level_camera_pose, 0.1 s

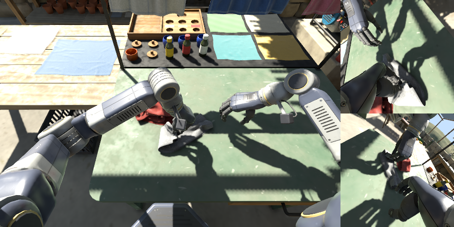R 237 528 340, 0 100 0, -97 0 26, 50, tips 15 14 125, 21 79 125, 4 79 125, -12 80 122, -28 82 109. L 22 541 299, -32 94 -12, -89 -34 -29, 0, tips 14 -41 125, 22 -53 126, 4 -53 126, -13 -47 121, -28 -49 109. Base. Head 0 55. Camera 1401, 0 82 57, 100 0 0
R559632335500600500403500526050t500500500i500500500m500500500r500500500l500500500 L506635325468594488411466471000t500500500i500500500m500500500r500500500l500500500 B500500500 E500500

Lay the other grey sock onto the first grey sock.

Rt500499500i500499500m500499500 L508638326464592485414461466000t506463480i497523489m500511495
